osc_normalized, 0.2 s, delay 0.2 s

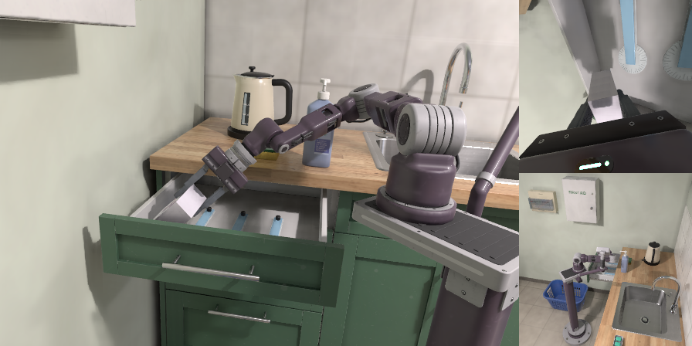R 559 209 105, 27 68 -68, -50 -50 -71, 49. Camera -226 589 486, 76 -57 -33, -58 -81 6

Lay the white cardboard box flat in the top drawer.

[0.003, 0.001, -0.053, 0.000, 0.000, 0.000, -0.61]
